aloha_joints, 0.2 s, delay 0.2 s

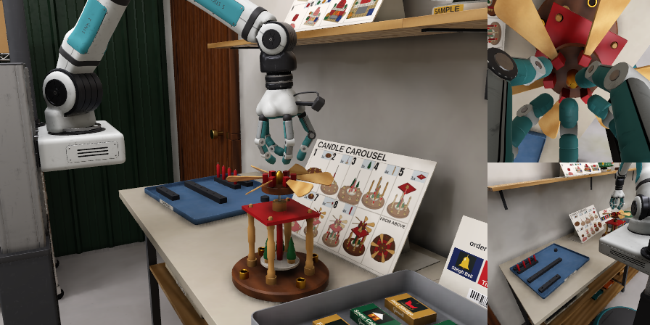R joints 46 27 96 2 55 162, 463 -397 300, 5 0 -100, -87 49 -4, 30, tips 0 -39 147, 23 -8 147, 17 23 147, -1 2 133, -23 -8 147. Torso joints 816. Base. Camera -14 -1262 506, 39 89 -22, 91 -41 -2
[0.795, 0.474, 1.671, 0.043, 0.964, 2.835, 0.19, 0.000, -0.039, 0.147, 0.023, -0.008, 0.147, 0.017, 0.023, 0.147, -0.001, 0.002, 0.133, -0.023, -0.008, 0.147, 0.816, 0.000, 0.000, 0.000]

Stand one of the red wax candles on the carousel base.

[0.741, 0.420, 1.755, 0.051, 0.921, 2.771, 0.24, 0.000, -0.039, 0.147, 0.023, -0.008, 0.147, 0.016, 0.023, 0.147, 0.009, -0.012, 0.116, -0.023, -0.008, 0.147, 0.816, 0.000, 0.000, 0.000]
